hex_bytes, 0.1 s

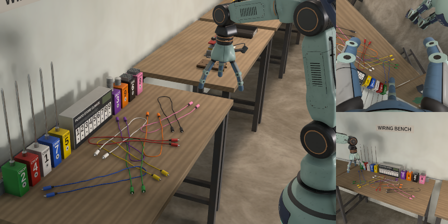R 213 650 1564, 0 100 0, -8 0 -100, 142, tips 0 -82 147, 71 41 147, -71 41 147. Base. Camera 1005, 1 45 90, 100 -3 0

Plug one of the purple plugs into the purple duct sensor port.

7FF8017FF7FF7FF80100080080D8007F380080080D800800800800800
